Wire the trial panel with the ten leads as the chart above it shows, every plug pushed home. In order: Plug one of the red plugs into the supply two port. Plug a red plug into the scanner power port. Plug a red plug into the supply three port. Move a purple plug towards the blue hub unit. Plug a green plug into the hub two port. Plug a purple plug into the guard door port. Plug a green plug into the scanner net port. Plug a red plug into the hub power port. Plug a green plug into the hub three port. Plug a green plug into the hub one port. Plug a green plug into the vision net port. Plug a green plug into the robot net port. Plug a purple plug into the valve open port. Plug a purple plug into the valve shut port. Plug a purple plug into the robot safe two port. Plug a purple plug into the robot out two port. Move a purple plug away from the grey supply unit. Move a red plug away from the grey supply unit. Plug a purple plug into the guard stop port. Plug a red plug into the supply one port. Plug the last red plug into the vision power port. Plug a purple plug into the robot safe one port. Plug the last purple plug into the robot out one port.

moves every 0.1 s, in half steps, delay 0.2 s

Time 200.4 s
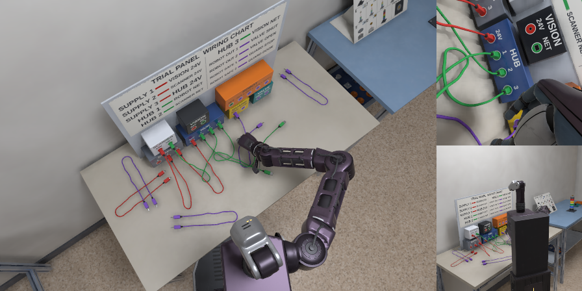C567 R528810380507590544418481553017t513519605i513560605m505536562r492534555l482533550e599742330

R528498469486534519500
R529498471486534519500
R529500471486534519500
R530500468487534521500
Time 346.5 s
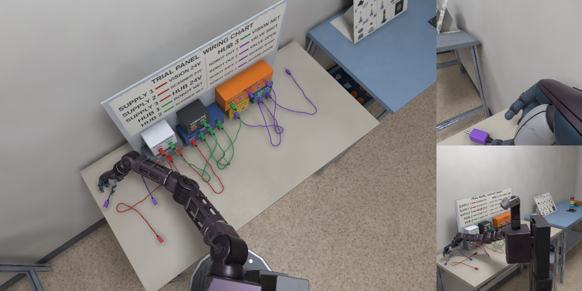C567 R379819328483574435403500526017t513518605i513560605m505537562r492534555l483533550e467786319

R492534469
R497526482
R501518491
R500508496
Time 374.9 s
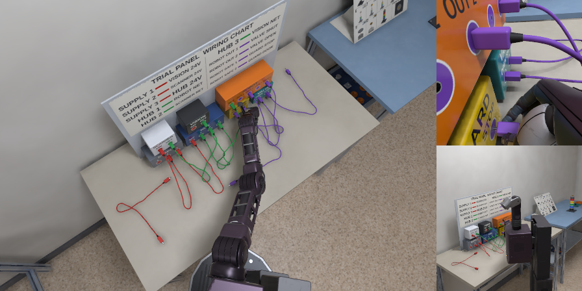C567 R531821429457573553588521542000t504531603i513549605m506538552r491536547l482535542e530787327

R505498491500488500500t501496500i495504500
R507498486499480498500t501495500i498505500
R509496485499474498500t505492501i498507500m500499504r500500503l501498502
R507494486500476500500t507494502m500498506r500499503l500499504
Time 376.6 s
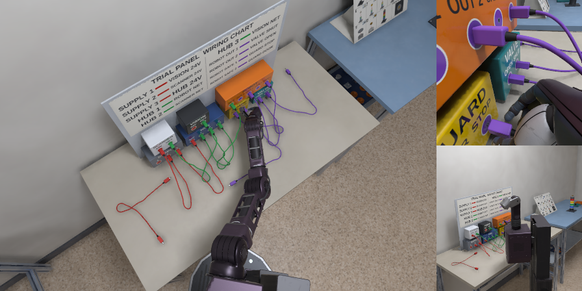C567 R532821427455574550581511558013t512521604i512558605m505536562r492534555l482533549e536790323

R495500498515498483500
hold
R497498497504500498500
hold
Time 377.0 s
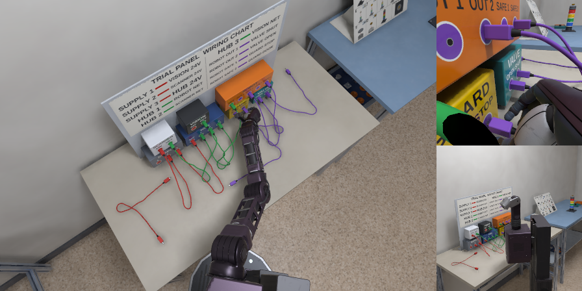C567 R532822427463573558580493559013t512521604i512558605m505536562r492534556l482533549e536795319

Rt500504500i500494500l500499501
hold
Ri500494500
Rt500503501i501494500
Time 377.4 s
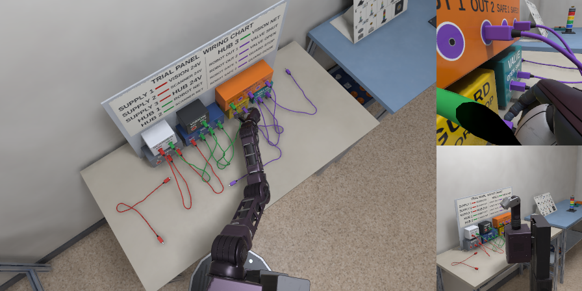C567 R532822427463572559580493559008t513524604i513554606m505536562r492534556l482533550e536795319

Rt500503501i501494500
Rt500504500i500498500
R497498499t500503499i500496499
Rt500507498i501492497r500500499l501501499
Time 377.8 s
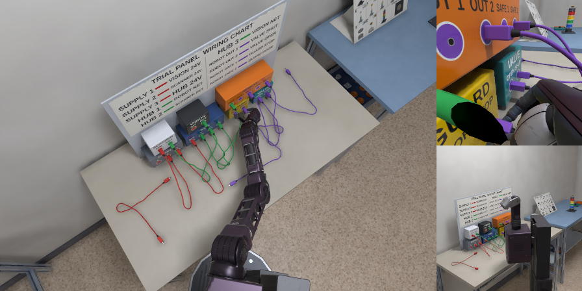C567 R532822426463572559580493559004t513526605i513550606m505536562r492534556l482532550e536795319

Rt501511496i502487495m500500498r500500497l501500498
Rt501513496i502486495m500500497l501500498
Rr500500497l501500498
Rm500500497l501500498
Rr500500498
Rm500500497r500500498l500500498
hold
Rm500500497r500500498l500500498
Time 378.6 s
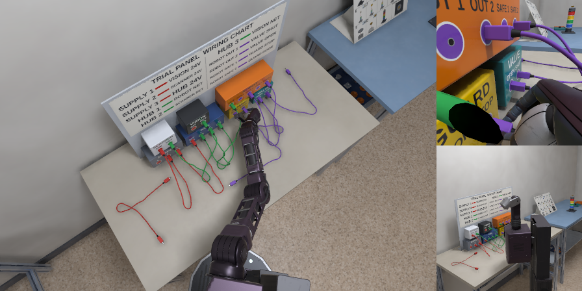C567 R532822427463572558581493559003t513527605i513549606m505537557r492533551l483533546e536795319

R497496499495500504500
R497496499489502509500
R498494501483502511500m500501498r500501499l500501499
R498494501483502511500
R497494499489500509500
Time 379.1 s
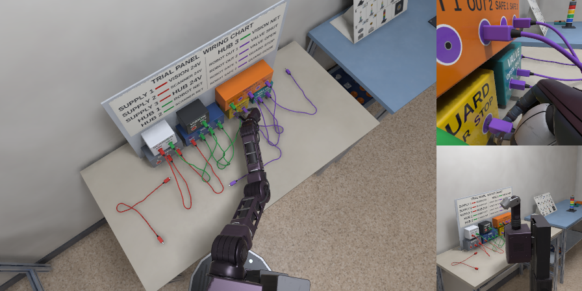C567 R532822427460574554581501558003t512527605i513549606m505537554r492533549l482533544e536793321

hold
Rt502513496r500501499l500501499
hold
hold
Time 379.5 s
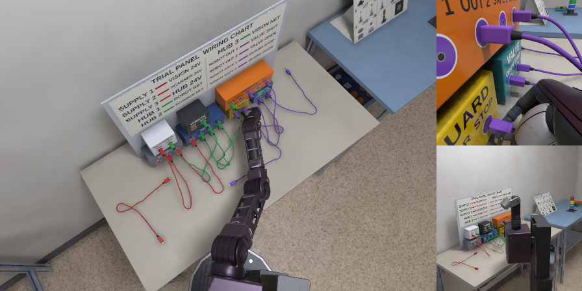C567 R532821427457575550581507558003t512527605i513549606m505538553r492534548l482534544e535791322

R496498500497506503500t503519493i503481492r499501499e496488510
R494498502492514507500t504524490i505475488
R490496508490520513500t504524490i503474487
R486496512490520513500t505525489
R484498513490518513500t508525489
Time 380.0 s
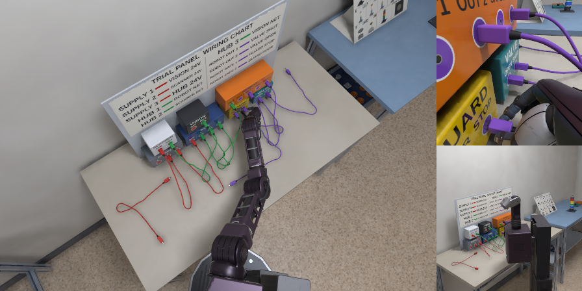C567 R532821427458575550584512553002t511528604i516548606m505538553r491536547l482535543e534789324

R484498513491514510500t507525490i504474487r500501500
R486498512494510507500
R489498509499504503500
hold
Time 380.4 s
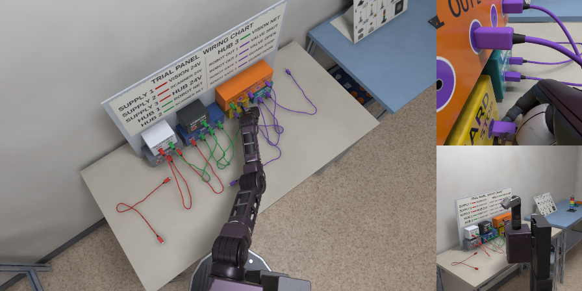C567 R531821429458576550588522542001t507529604i514549606m505538553r491536547l482535543e529785329

hold
R494498500t509523490
R496498495t509516494i503482492m500500502r500499501l500500501
R500498494t508501500i500498498m500499506r500499503l501499505
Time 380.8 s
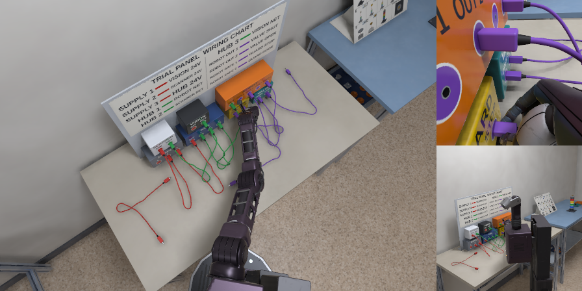C567 R530821429458576550589522541001t505530603i514549606m505538553r491536547l482535543e529784329

R501498491t507491501i500509499m500499505r500498507l500499504
R502496488t506489501i499511500m500500506l500499505
R504492483t504490500i500511500m500500505
R507488475501500502500t501496500i500505500m500499503r500500502l501499502
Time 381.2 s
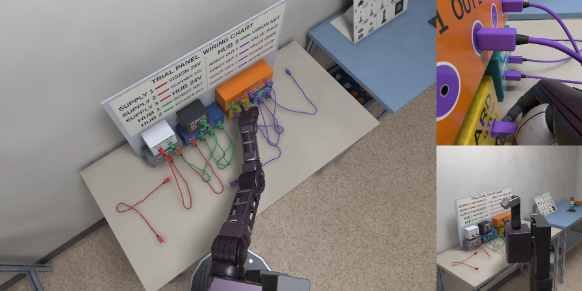C567 R530821429458575550588522541005t510527604i513552605m505537558r491535551l482534546e530786328

R511484463503500503500i500501500m500500501
R514476445507500506500t499501500i499499500
R516468429512500508500
R514462419515500511500i500499500e547554425
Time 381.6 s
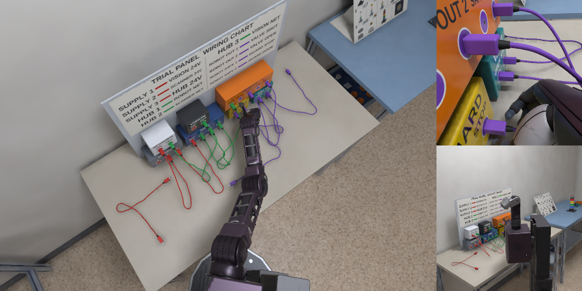C567 R532819423457574551588523541017t513518604i513561605m505536562r491534555l482533550e536792321

R512460417517500510500e541548425
R507466432515500509500
R504474451509500507500
R500486474
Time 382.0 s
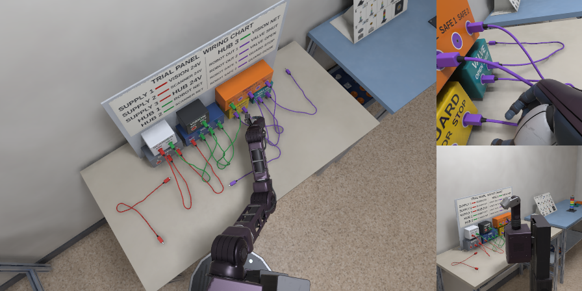C567 R535812410453567558587524543017t513519604i513560605m505536562r491534555l482533550e543800310

hold
R497500499501498502500
hold
hold
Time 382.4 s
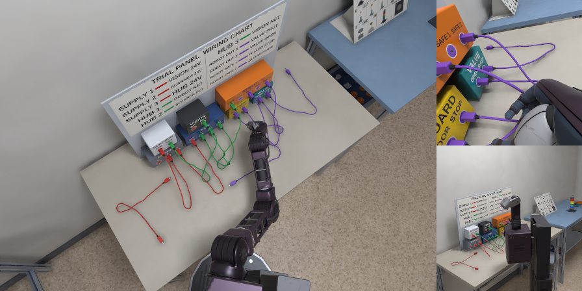C567 R536809404451563560586525544017t513519604i513560605m505536562r491534555l482533550e545803304

hold
R497494497
R497486499e501486502
R497472499e501472502
R499458498e501458502
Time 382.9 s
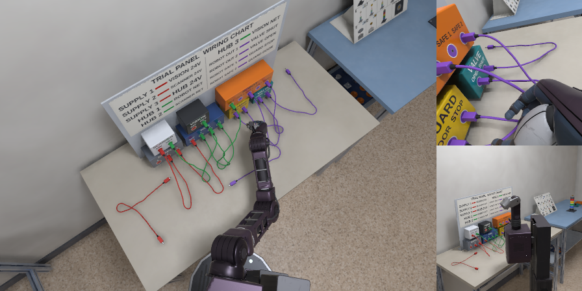C567 R536808404450562560586526545017t513519604i513560605m505536562r491534555l482533550e545803304

R498446496e500452504
R499440498e500450504
R497446499e500452504
R497452499e501454502
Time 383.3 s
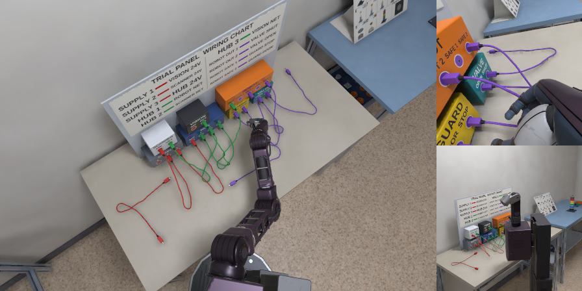C567 R536800404450562560586526545017t513519604i513560605m505536562r491534555l482533550e545794305

R497458497e500456500
R497456497e498456501
R497456499e498456501
R497456499e498454501
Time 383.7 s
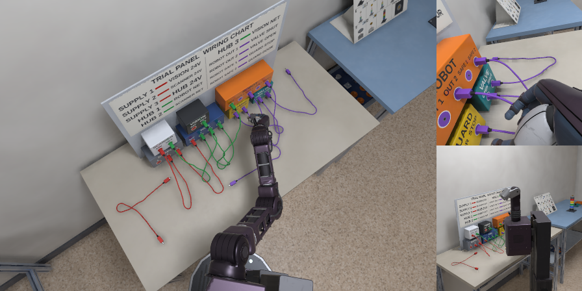C567 R536791404450562560586526545017t513519604i513560605m505536562r491534555l482533550e545787305

R497452499e501452502
R498454496e500454500
R497452499e499454503
R497456499e498454501
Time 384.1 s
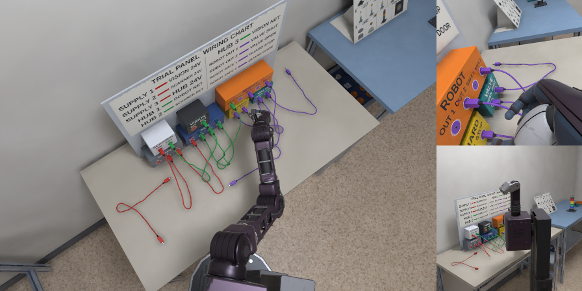C567 R536783404450562560586526545017t513519604i513560605m505536562r491534555l482533550e545778305

R497464499e497456499
R497480497e498470496
hold
hold
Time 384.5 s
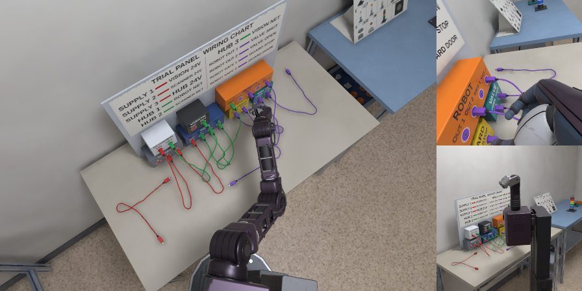C567 R536775404450562560586526545017t513519604i513560605m505536562r491534555l482533550e545770305

hold
R497496499
hold
R498496496
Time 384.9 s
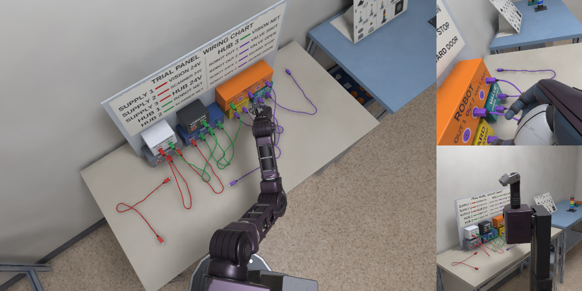C567 R536774404450562560586526545017t513519604i513560605m505536562r491534555l482533550e545768304

R494496491504496498500
R489494483508490499500
R479490470513480499500
R473488459517470500500
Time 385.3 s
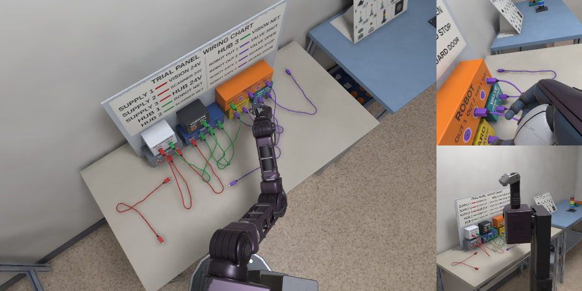C567 R536774403449562560585525546017t513519604i513560605m505536562r491534555l482533550e545768304

R468486453519466499500
R465484452522464500500
R465484452522462500500
R465486452522462500500
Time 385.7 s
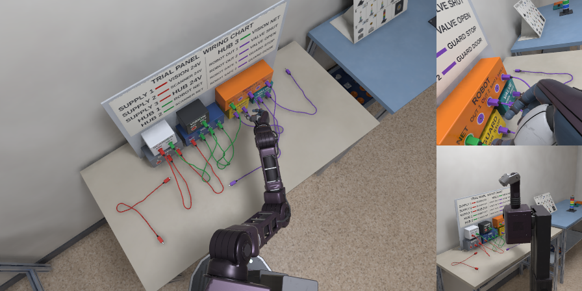C567 R529771394437554555573517567017t513519604i513560605m505537562r491534555l482533550e550772293

R467486451522462500500
R464484450522462500500
R464484450522462500500
R465486452522462500500
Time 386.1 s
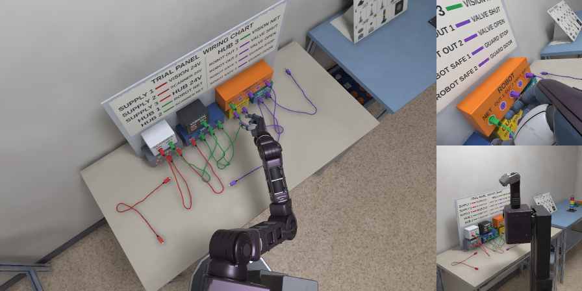C567 R524768386426548546556507582017t513519604i513560605m505537562r491534555l482533550e553773285

R465486452522462500500
R463484452522464500500
R463484452522464500500
R461486451521462498500
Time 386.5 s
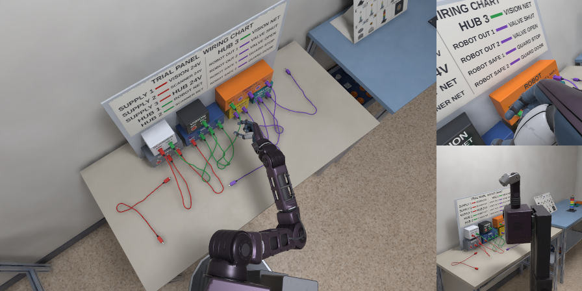C567 R517765376416543533534494594017t513519604i513560605m505537562r491534555l482533550e560770277

R459488452521462498500
R454490452522466495500
R441500451523470488500
R427508448527476482500
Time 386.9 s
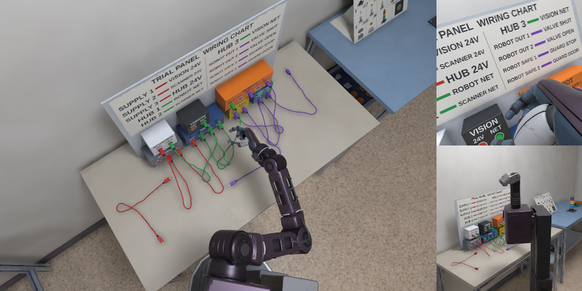C567 R510763367410540518511480597017t513519604i513560605m505537562r491534555l482533550e563767273

R415516446530480477500
R411520446529482475500
R411520446528484473500
R412522448529484475500
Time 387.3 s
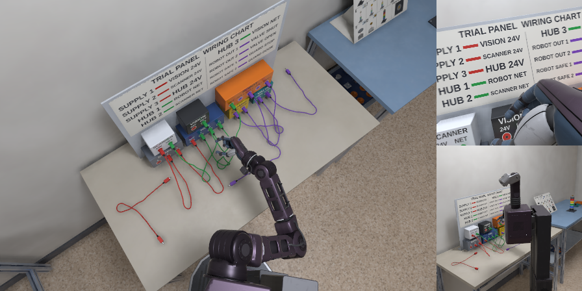C567 R494766355414550512490460591017t513519604i513560605m505537562r491534555l482533550e558772269

R410524448528484473500
R411528452527486472500
R414536464521488468500
R417544478516492465500
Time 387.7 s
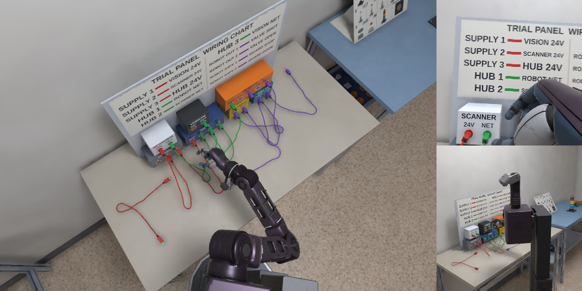C567 R477771345423562515473447580017t513519604i513560605m505537562r491534555l482533550e552777267

R420552489515494462500
R420558494514496460500
R421560498511498459500e429530527
R419560496510498457500e443520541
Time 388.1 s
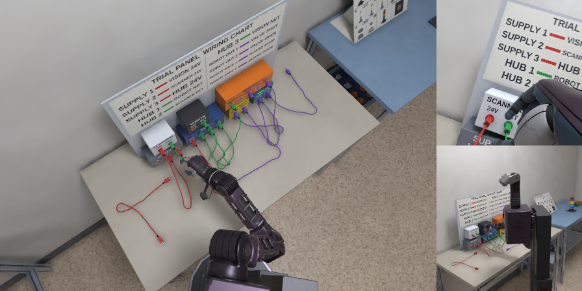C567 R464780343437575519458447574017t513519604i513560605m505537562r491534555l482533550e543783269

R421562498510498457500e460508555
R421562498511496459500e455506555
R424562499512498461500e435512537
R423562497511498459500
